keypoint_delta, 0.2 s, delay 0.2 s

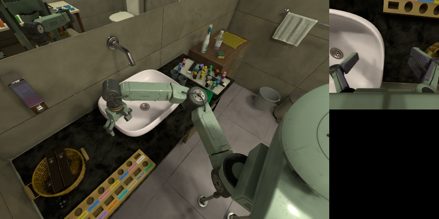R -178 678 424, 0 100 0, -60 0 -80, 120. Base. Camera 864, 6 78 62, 100 -7 0

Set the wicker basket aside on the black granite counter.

R501499500501501503496500495 B507519508
